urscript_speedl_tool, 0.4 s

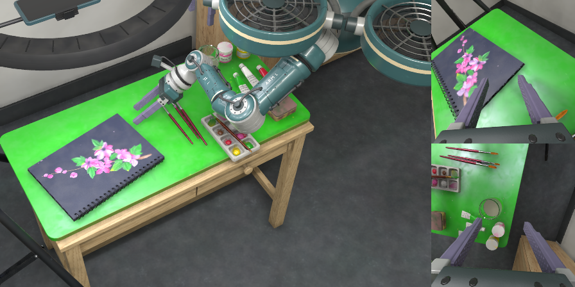R 12 1138 1373, -2 99 -15, -60 10 79, 80. L -155 1276 1107, -72 67 -20, -6 22 97, 55. Camera 1917, 4 78 62, 100 -5 0

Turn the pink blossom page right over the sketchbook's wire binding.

speedl(in_tool([0.000, 0.000, 0.000, 0.00, 0.00, 0.00]), a=5) # right
rq_move(0) # right
speedl(in_tool([0.089, 0.029, 0.118, 0.49, -0.09, -0.27]), a=5) # left
rq_move(78) # left
